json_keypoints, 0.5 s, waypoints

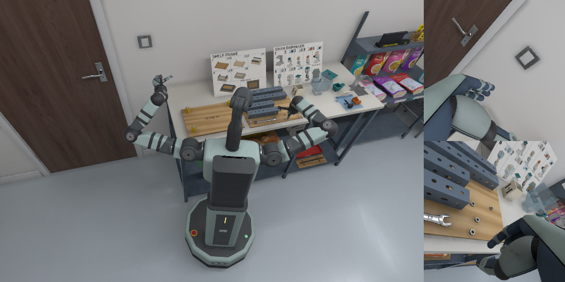R 470 -384 930, 0 1 -100, 93 -36 -1, 9, tips 13 24 104, 13 55 105, 5 36 62, -8 34 55. L 462 396 1181, 93 -38 -5, -34 -88 34, 81, tips 13 10 103, 18 -89 104, 3 -89 105, -11 -90 102. Base. Camera -729 103 2081, 64 0 -77, 5 -100 4
{"right": {"points": [470.6, -385.4, 1050.0, 456.5, -379.1, 930.1, 483.6, -389.7, 929.9], "thumb": [13.0, 23.7, 104.4], "index": [12.9, 54.8, 105.2], "middle": [4.8, 36.1, 61.9], "ring": [-8.3, 33.9, 55.5]}, "left": {"points": [351.5, 441.7, 1187.0, 445.3, 352.3, 1198.4, 479.6, 440.6, 1164.6], "thumb": [12.6, 10.3, 103.3], "index": [17.7, -89.0, 104.3], "middle": [3.4, -89.5, 105.3], "ring": [-10.6, -90.1, 102.1]}, "base": [0.0, 0.0, 0.000]}

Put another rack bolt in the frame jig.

{"right": {"points": [471.4, -386.3, 1049.3, 456.7, -379.7, 929.4, 484.7, -390.7, 929.1], "thumb": [13.0, 23.6, 104.4], "index": [12.8, 54.9, 104.9], "middle": [4.7, 36.2, 62.1], "ring": [-8.3, 33.9, 55.6]}, "left": {"points": [352.1, 442.2, 1187.3, 444.9, 351.6, 1198.7, 480.2, 439.5, 1164.8]}, "base": [0.0, 4.1, -0.018]}
